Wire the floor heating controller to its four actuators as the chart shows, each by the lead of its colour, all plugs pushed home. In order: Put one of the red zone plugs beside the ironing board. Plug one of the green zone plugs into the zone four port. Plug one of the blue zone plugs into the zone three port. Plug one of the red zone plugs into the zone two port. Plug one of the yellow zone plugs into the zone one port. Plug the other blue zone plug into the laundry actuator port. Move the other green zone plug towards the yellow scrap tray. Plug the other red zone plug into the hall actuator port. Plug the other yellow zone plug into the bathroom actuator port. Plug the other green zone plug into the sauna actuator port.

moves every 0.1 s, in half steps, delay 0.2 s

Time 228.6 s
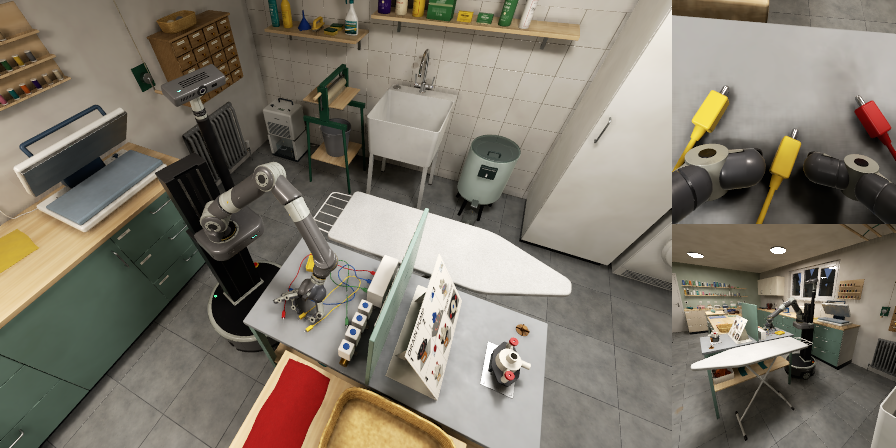C549 R447812393460579453415488551025t500475657i530624657m500524660r470625656e422699485

Rt500503501m500495500
Rm500495500
Rt500503501m500495500
Rt500498501m500499500
Rt500499500i500498502m500497498r500498502
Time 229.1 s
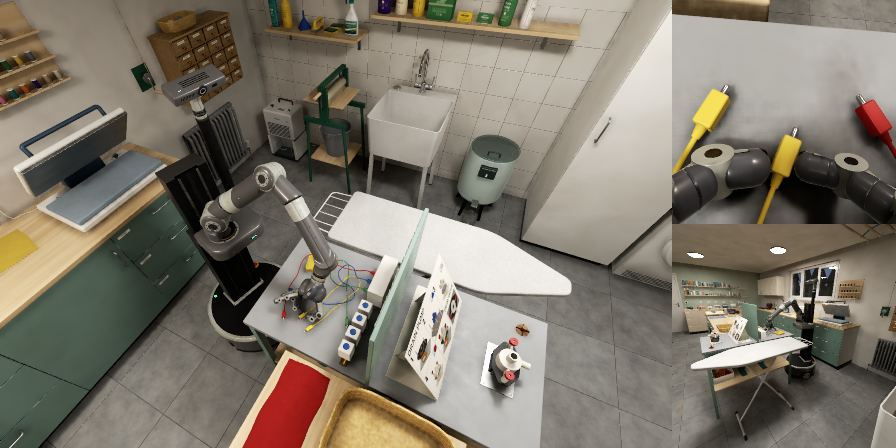C549 R447812393460579453415488551015t500479657i530624657m500517660r470625656e422699485

Rt500501499i500493506m500495497r500493506
Rt500502499m500494497
Rt500504499i500492506m500494497r500493506
R498502502i500492506r500492506e504506506
Ri500492506m500494498e506508510
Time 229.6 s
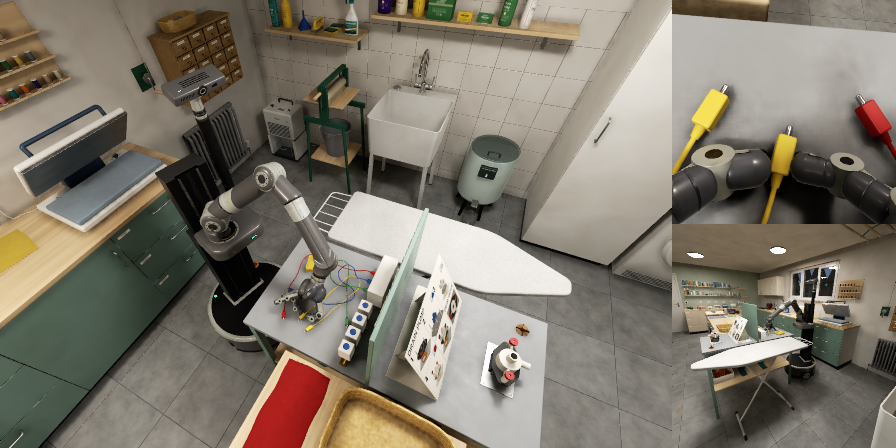C549 R447812393460579453415487551012t500479656i530619661m500514659r470620661e422699485

R498500500i500492505r500492506
Ri500492505m500494497r500492506e508506512
Rt500504500i500492505m500493497r500492506
R500496500t500504499i500492505e505506514
R500490498i500492504r500492506e501502516
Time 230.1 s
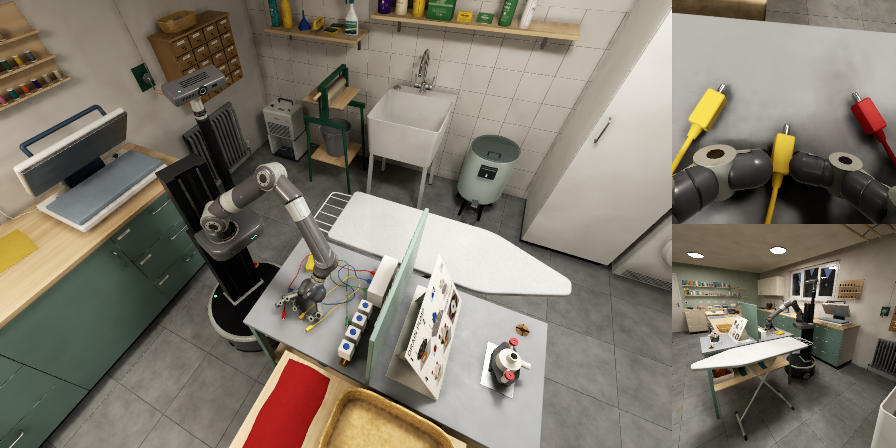C549 R446812394460579454415486551010t500480656i530609669m500514660r470617664e423700488

R500478498t500504499r500492505e499498518
R500466500i500496502m500494497r500494504e495494524
R498458500t500502500i500499500m500496498r500498501e495494526
R500456500i500505497e495496526
R500466500i500508496m500496498r500502498e497498518
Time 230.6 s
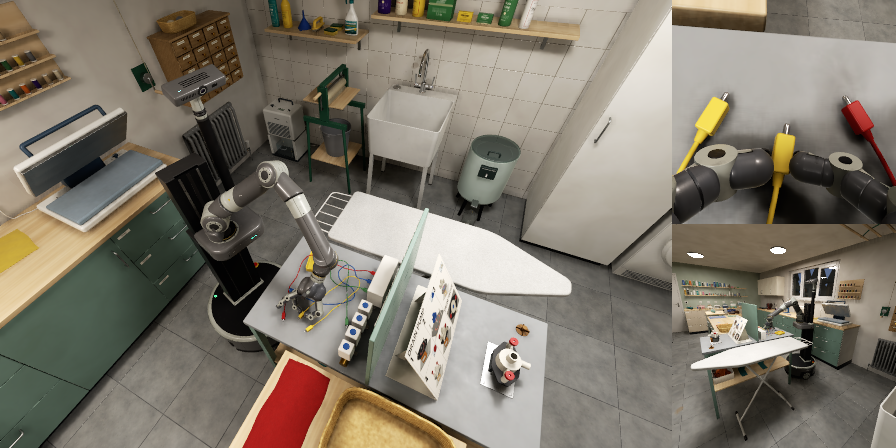C549 R447807393460579453415487551010t500481657i530598675m500514660r470607671e423700492

R500484500i500509495
Ri500506496
Ri500504497
Ri500503498
R506492508t500504499m500493497
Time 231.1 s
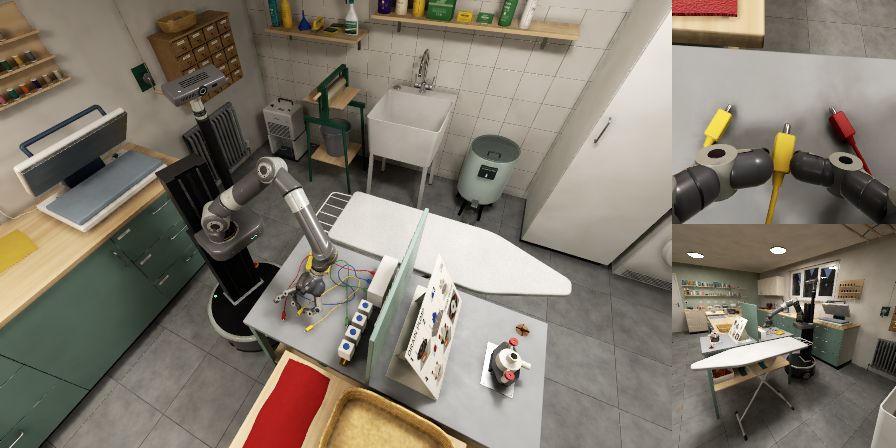C549 R447800393460579453415487551010t500480658i530606671m500514661r470608669e422699496

R517478523500498500500t500506497i500498502m500490494r500497502
R531460539502484500500t500507497i500494504m500488494r500493504
R542446554504464500500i500492504r500492505
R546440566504452502500t500507497i500492504m500487493r500492504
R551438574506446504500t500509496i500493503m500485492r500494503
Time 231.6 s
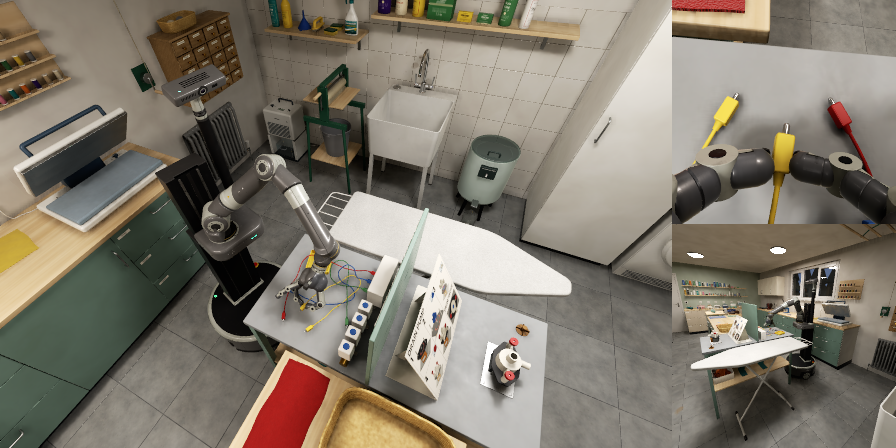C549 R451796398463579452412487546009t500481657i530606670m500514660r470606670e419696499

R557442578506444508500t500510495i500495503m500483490r500495502
R559448580506444512500t500512494m500481488r500496502
R563458582503444514500t500513493i500498501m500479487
R567468585501446516500t500514492m500477485
R573480585499446520500
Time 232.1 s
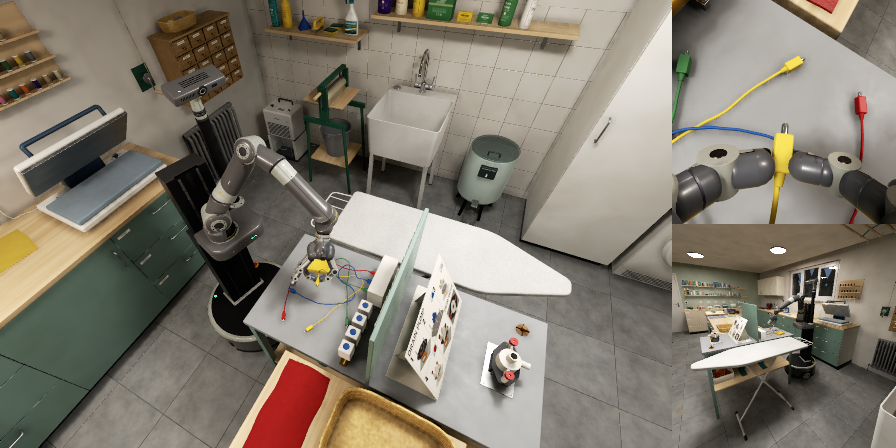C549 R466779419486581443402480496008t500482657i530596676m500513660r470597675e401682509

R577492585497446522500i500499500
R579504581493448522500
R581516575489448522500
R584530565485448521500
R584544553481448523500
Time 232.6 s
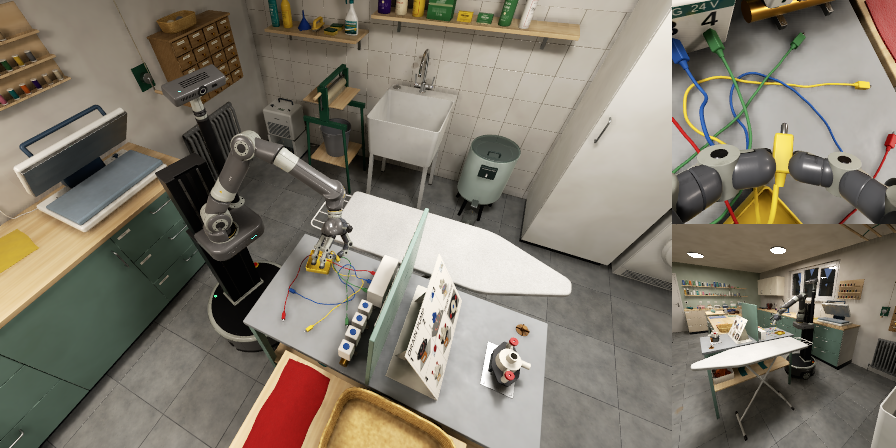C549 R487775442502578438423462449008t500482657i530594676m500513660r470595676e399682514

R583556537477446523500
R579570517473446519500
R572574497473454515500
R565572484478464509500
R553562478486478503500
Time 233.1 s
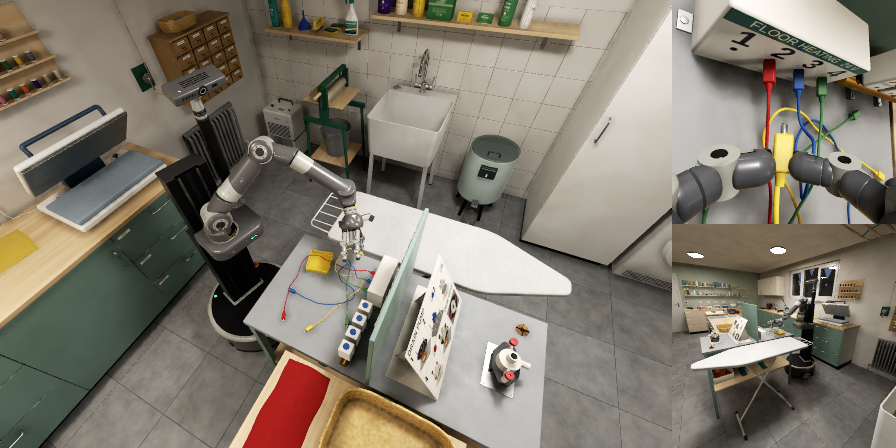C549 R510788455520567428467436431008t500482657i530594676m500513660r470595676e411696524

R537546477494490500500
R525526483
R510510490
Rt500512493m500479486r500499500
Rt500509495i500498501m500484490r500497501
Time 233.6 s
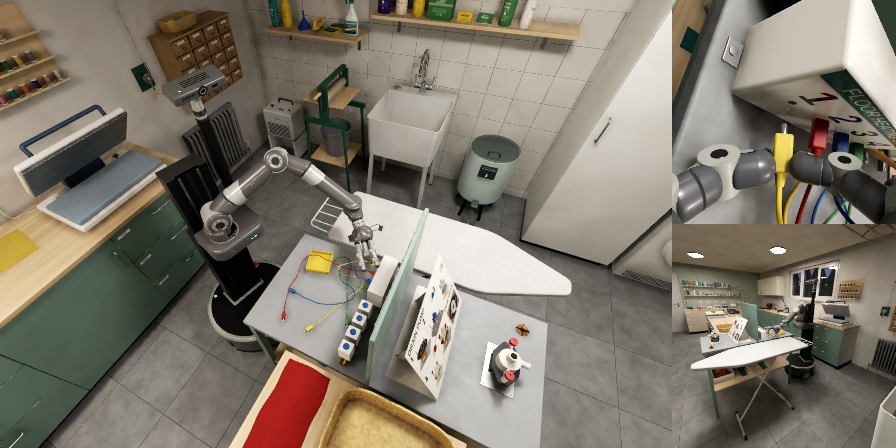C549 R524803451529560425484426435008t500482657i530594676m500513660r470595676e422710526

Rt500506497m500489494r500497501
Ri500499501r500499500
R500500500500500498500r500501500
R508498496496508492500t500506497i500501500
R514498495494514488500
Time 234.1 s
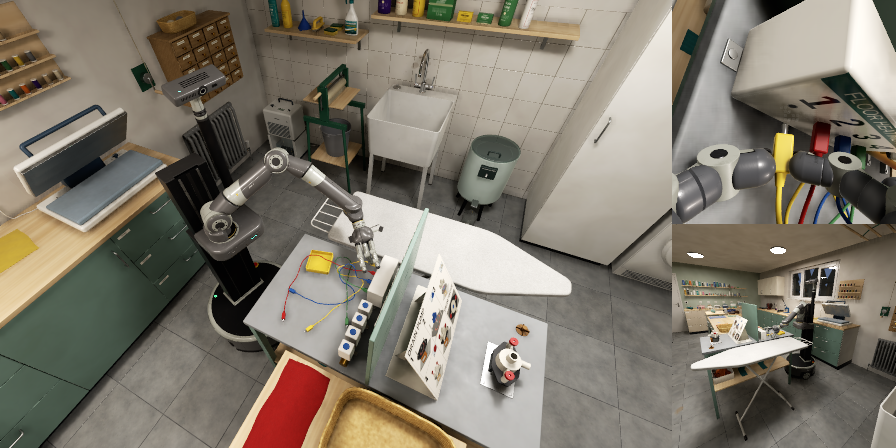C549 R524803450530560426483426434008t500482657i530593677m500514660r470592677e422710526

R516502495494510492500m500487493e514524503
R512500492t500508496i500501499m500485492
R508498492t500507496i500500499m500486492
R506500498t500506497m500488494
hold
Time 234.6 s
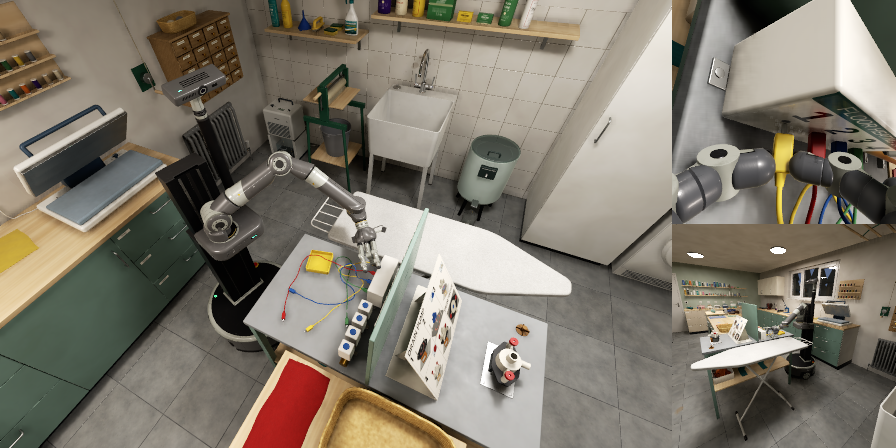C549 R527802449528555421474426439008t500482657i530594677m500513660r470594677e425715527

Rt500507496i500501500m500486492
Rt500509496m500484491
Rt500510494m500482489r500501499
Rt500512494m500480488
Rt500513493m500478486
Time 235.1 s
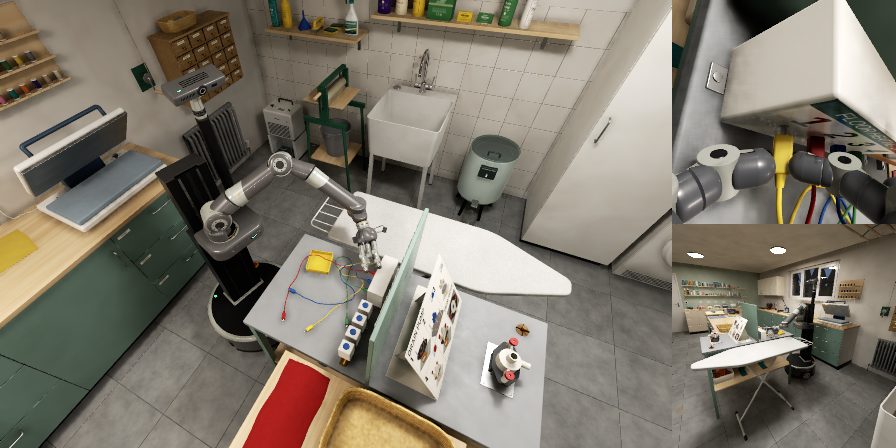C549 R528802449528555421474426439008t500482657i530595676m500513660r470594677e425716526

Rt500513492m500477485
hold
hold
R504500498
R506502496
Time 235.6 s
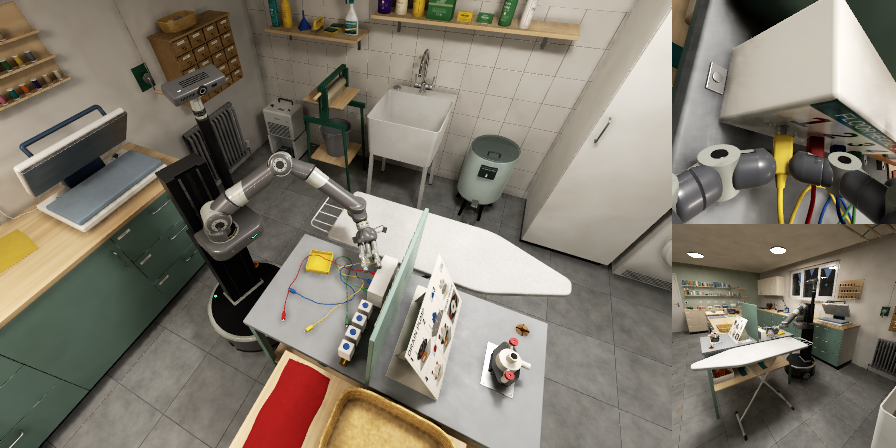C549 R528802448528555421474426439008t500482657i530595676m500513660r470595676e425716526

R508502494
R512502492
R514504491
R516504491
R518504491
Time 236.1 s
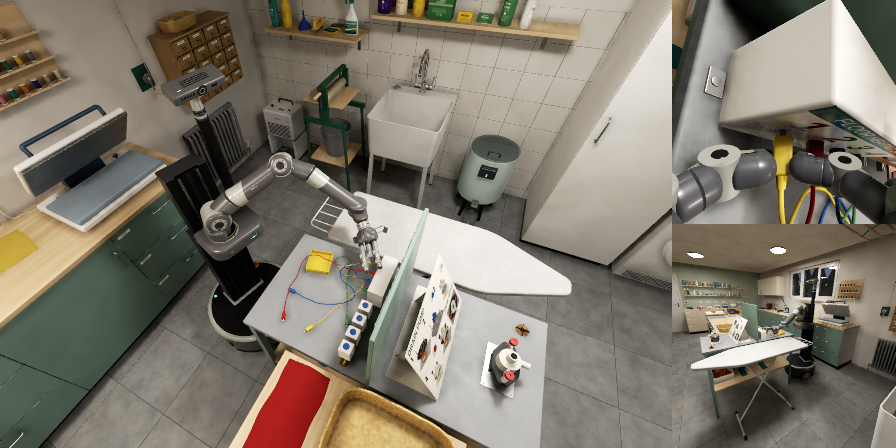C549 R528802448528555421474426439007t500483657i530595676m500513660r470595676e426716526

R514504491
R514502493
R512502492
R506502496
R502502498
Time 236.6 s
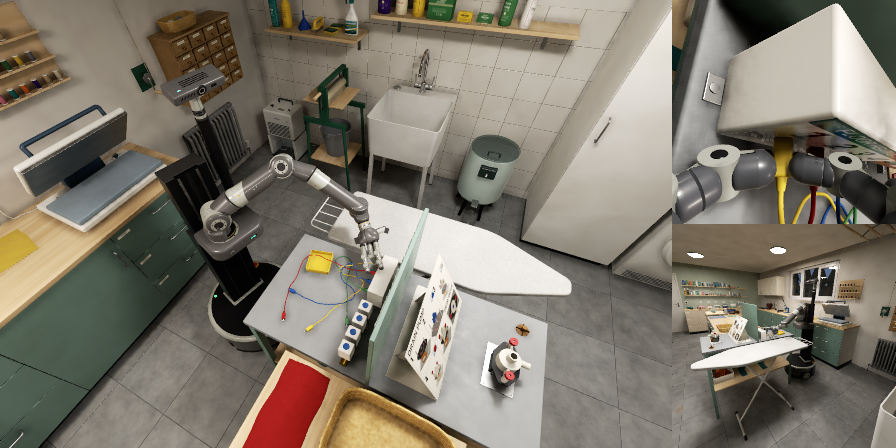C549 R530802447528555421473426439008t500483656i530595676m500513659r470595676e427717525

R500502500
hold
hold
Rt500510495m500482490
Rt500503498m500493497
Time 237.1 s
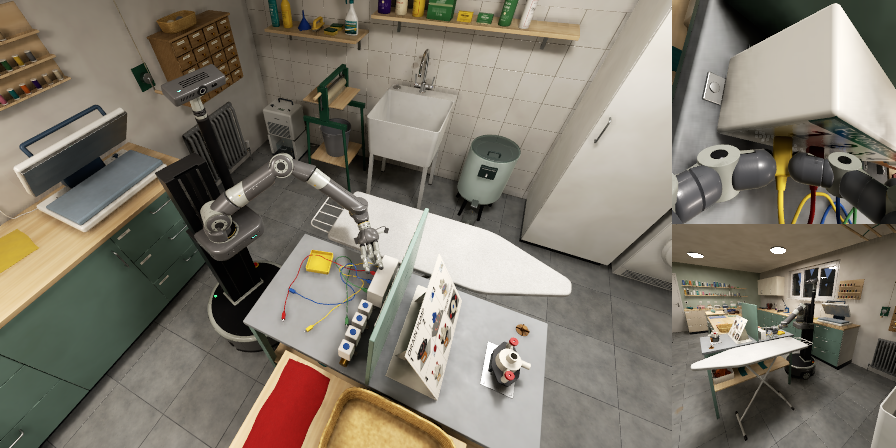C549 R530802447528555421474426439007t500482656i530595676m500513659r470595676e427717525

Rt500499500m500501500
Rt500498500m500502500
Rt500497500m500503500
Rt500496500m500503500
R500500498t500488501i500514493m500512500r500514493
Rt500492501i500517491r500517491
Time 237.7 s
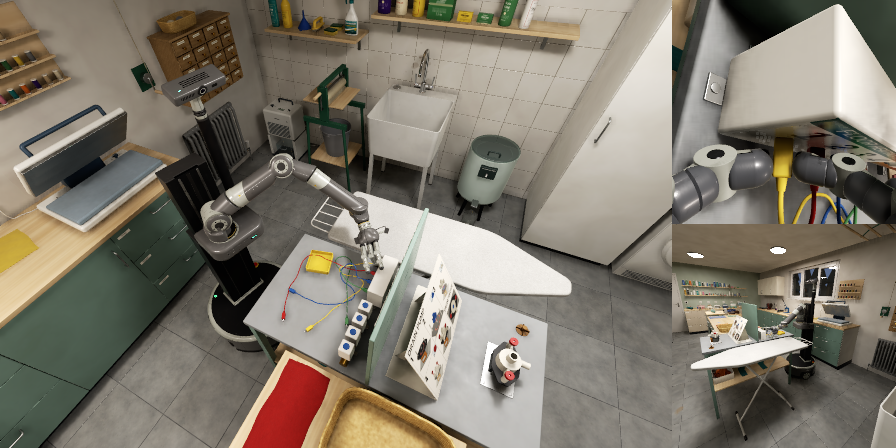C549 R530803447528555421474426438013t500480657i530595676m500516660r470595676e427717525

Ri500520488m500508500r500520488
Ri500517488r500516489
Ri500513490r500513490
Ri500508493
Ri500504496r500504496
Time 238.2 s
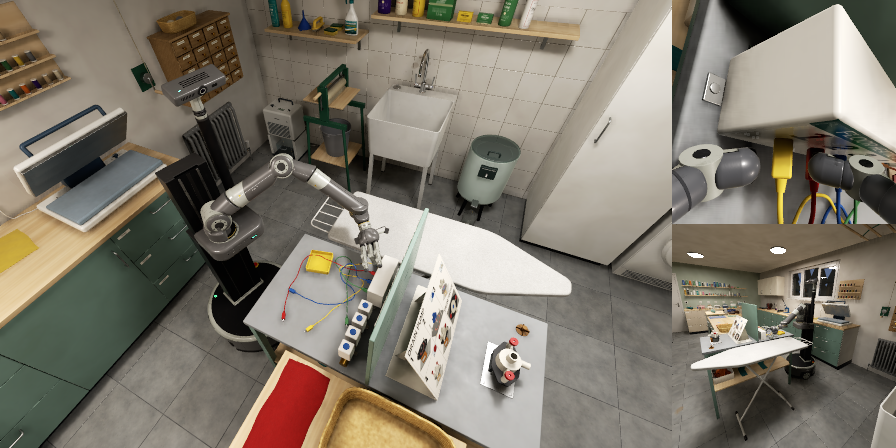C549 R530803447528555421474426438032t500471657i530618662m500527660r470618662e427717525

Rr500502498
hold
Ri500501500
R498498502
R495484516502502500500
R491466532504510498500
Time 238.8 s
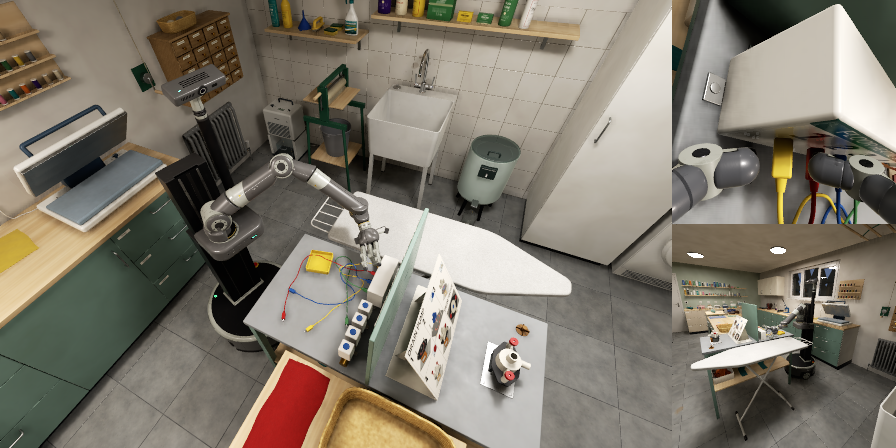C549 R530803447528555421474426438033t500471657i530625657m500527660r470624657e427717525

R483450535510528494500
R471440529516546491500
R454440508521560487500
R436444490521566485500
R427450475519568485500
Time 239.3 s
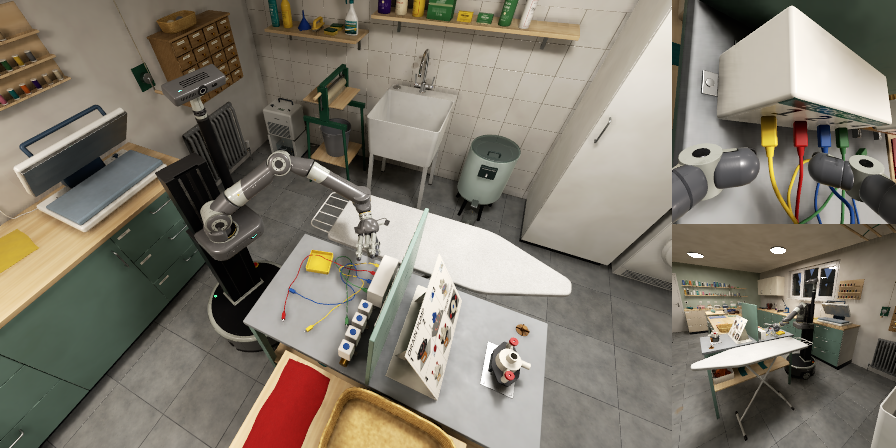C549 R526792454516560422458432440033t500471657i530625657m500527660r470624657e425713525

R419456465517568483500
R415466461513570480500
R413474463511570480500
R415486465507570482500
R415492463505570482500
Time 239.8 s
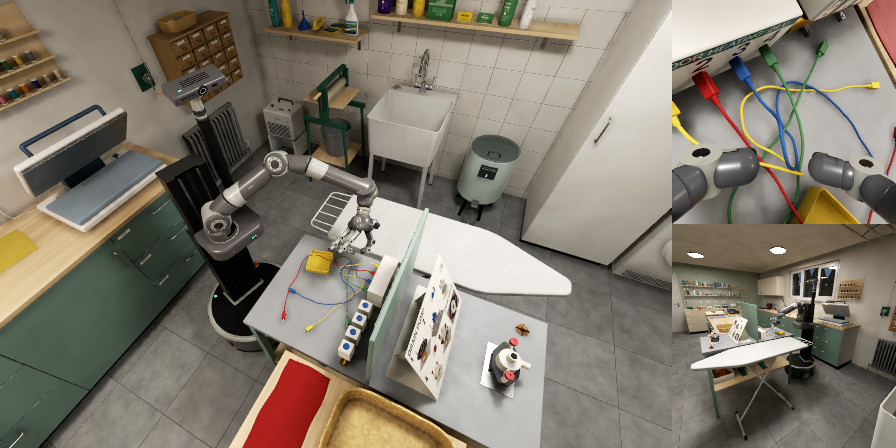C549 R507781449484572432421450465033t500471657i530625657m500527660r470624657e424708517

R413498463501572482500
R413502463499572484500
R413508461497570486500
R412514457497570486500
R414520455494572488500
